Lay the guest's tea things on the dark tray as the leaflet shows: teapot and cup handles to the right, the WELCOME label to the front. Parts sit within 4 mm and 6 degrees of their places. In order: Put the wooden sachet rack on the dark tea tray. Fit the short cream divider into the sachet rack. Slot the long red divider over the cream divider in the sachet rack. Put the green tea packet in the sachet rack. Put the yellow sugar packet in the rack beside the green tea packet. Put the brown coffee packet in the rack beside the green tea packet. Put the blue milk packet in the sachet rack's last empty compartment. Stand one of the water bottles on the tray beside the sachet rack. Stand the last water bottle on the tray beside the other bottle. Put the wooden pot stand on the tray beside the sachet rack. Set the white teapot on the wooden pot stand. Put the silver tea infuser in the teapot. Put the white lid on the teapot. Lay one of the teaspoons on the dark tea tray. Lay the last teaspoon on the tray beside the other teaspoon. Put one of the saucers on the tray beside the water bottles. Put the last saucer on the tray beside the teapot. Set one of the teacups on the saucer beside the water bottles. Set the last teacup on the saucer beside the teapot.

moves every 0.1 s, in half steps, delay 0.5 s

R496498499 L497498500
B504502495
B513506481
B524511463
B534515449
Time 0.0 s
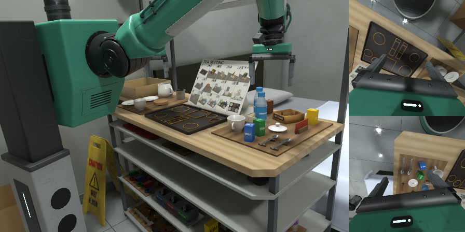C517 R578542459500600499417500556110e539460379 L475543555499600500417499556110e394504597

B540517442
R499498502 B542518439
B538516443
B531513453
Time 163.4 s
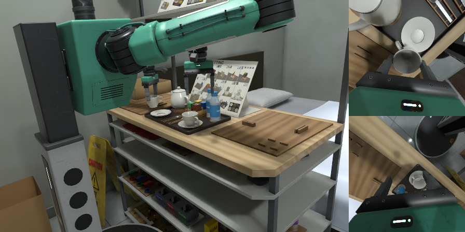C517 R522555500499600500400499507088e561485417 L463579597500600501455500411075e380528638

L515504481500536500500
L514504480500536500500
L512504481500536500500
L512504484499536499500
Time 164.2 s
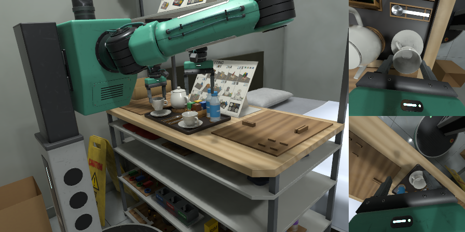C517 R522555500499600500400499507088e561485417 L471581588499600501414500449075e393531638

L499514499
hold
hold
hold
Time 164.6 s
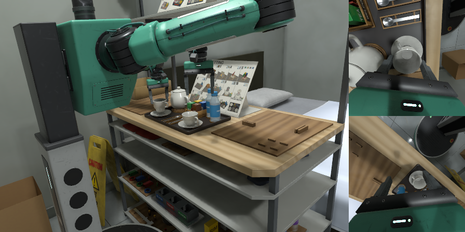C517 R522555500499600500400499507088e561485417 L473583585500600500403500475075e397532637

hold
hold
R500500497 L499498501
L497498503
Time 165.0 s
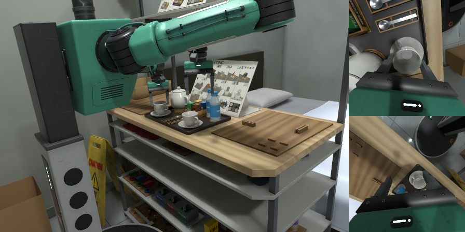C517 R522555500499600500400499507088e561485417 L474586585500600500402500481075e397533637

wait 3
L497502497
L497508497
L499510499
L499510499
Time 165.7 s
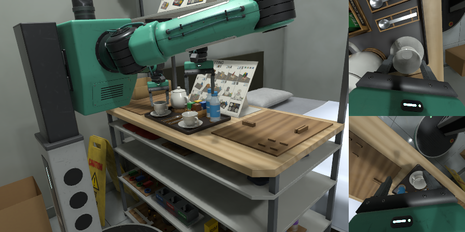C517 R522555500499600500400499507088e561485417 L474586586500600500402500481075e396533637

hold
L499502499500500500513
R499498499
hold
hold
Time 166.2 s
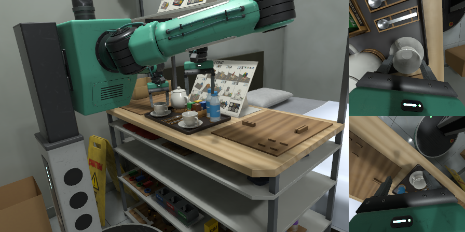C517 R522555500499600500400499507088e561485417 L473588585500600500402499481075e396534637

L497494500
L497476500
L496458499
L489450503501510499500e493468510
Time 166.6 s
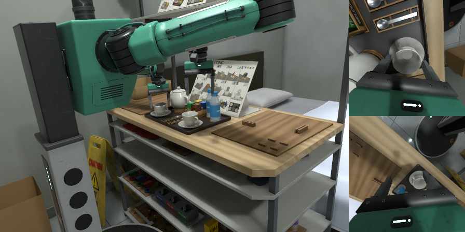C517 R522555500499600500400499507088e561485417 L474589585499600500402499481088e396534636

L476448511501520499500
L462444519500528500500
L450440527499530501500
L441440530500530500500
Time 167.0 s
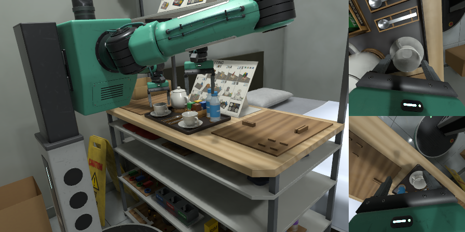C517 R522555500499600500400499507088e561485417 L473586585499600500402499481088e396533637

L439442530500532500500
L439448530501532501500
L440452531501532501500
L441460530500530503500
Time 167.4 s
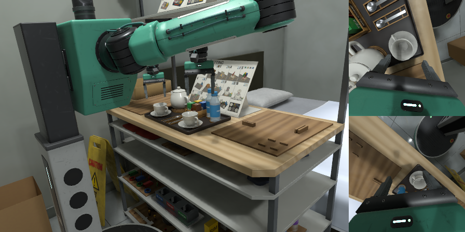C517 R522555500499600500400499507088e561485417 L467574589500600500400500498088e391526639

L443468528500530503500
L453478524500530500500
L464486518500528500500
L479492508501518501500
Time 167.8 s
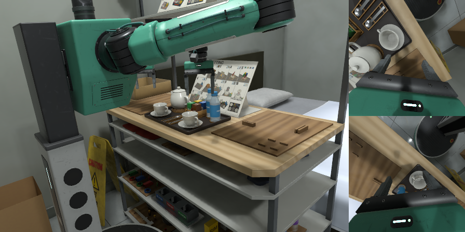C517 R522555500499600500400499507088e561485417 L454562596500600501402500522088e375517640

L493496502
hold
hold
L518504487500490500508
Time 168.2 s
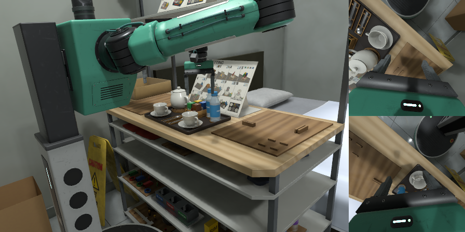C517 R522555500499600500400499507088e561485417 L443556602500600500410500544088e359512637

L539508476500480500500
L554516469500474500500
L560526466499470499500e584516513
L561534464499468499500e581524511
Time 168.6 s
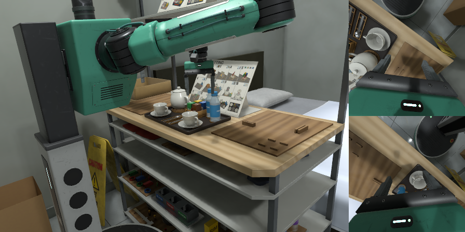C517 R522555500499600500400499507088e561485417 L442555602499600501413499548088e356511636

L558538464500470500500e582530506
L558546464500470500500
L560550466500470497500
L554550469500472497500
